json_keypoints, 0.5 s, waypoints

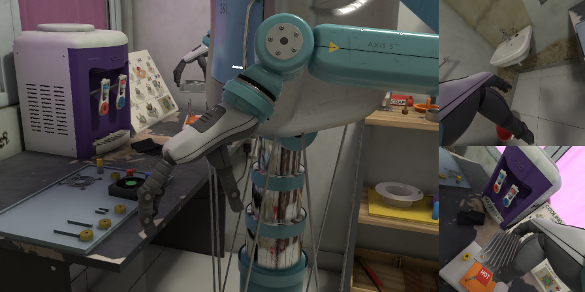R -38 -622 905, 1 1 -100, 92 -39 0, 84, tips 15 -2 125, 24 97 125, 6 96 125. L 350 340 921, 0 0 -100, -100 0 0, 96, tips 15 12 123, 21 -106 124, 4 -106 125. Base. Camera 533 788 1163, -41 -86 -31, -90 43 2
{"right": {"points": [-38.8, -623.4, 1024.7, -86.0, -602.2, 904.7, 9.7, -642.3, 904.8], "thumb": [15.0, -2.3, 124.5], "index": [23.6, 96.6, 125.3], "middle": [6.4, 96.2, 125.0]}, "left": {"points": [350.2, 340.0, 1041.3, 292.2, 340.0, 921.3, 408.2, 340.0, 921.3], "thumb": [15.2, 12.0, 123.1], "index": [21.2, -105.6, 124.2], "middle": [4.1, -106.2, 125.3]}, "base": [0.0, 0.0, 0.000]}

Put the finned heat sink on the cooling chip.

{"right": {"points": [-66.5, -632.4, 998.5, -107.2, -611.6, 879.0, -27.8, -651.2, 878.0], "thumb": [16.0, 26.6, 124.4], "index": [22.7, 80.6, 126.4], "middle": [6.2, 81.7, 124.2]}, "left": {"points": [350.3, 340.0, 1041.3, 292.3, 340.0, 921.3, 408.3, 340.0, 921.3]}, "base": [-0.1, 0.1, 0.000]}
